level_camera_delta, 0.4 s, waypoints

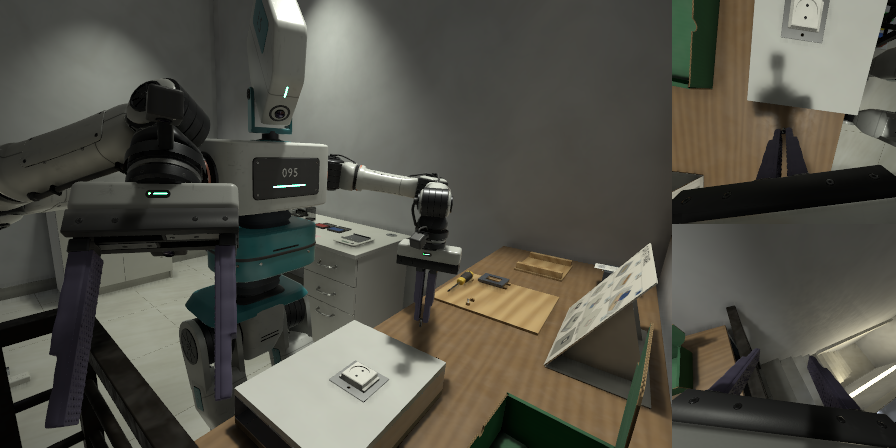R -125 177 205, 19 76 -62, -96 0 -29, 88. L 212 365 696, 0 100 1, -90 0 43, 8. Base. Camera 1296, 1 23 97, 100 -4 0

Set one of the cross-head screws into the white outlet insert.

R500500500500500500500 L402496399499526501492 B500500500
